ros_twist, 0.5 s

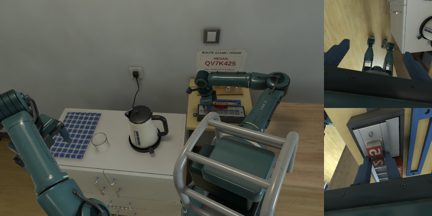R 243 -515 65, -23 -9 -97, 36 -93 0, 28. L 506 127 400, 0 0 -100, 0 -100 0, 110. Base. Camera 36 242 934, 37 -56 -74, -88 -48 -8

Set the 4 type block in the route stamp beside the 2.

right_twist: {linear: {x: 0.010, y: -0.013, z: 0.061}, angular: {x: 0.01, y: -0.02, z: -0.06}}
right_gripper: {position: 0.034}
left_twist: {linear: {x: 0.000, y: 0.000, z: 0.000}, angular: {x: 0.00, y: 0.00, z: 0.00}}
left_gripper: {position: 0.110}
cmd_vel: {linear: {x: 0.000, y: 0.000}, angular: {z: 0.000}}
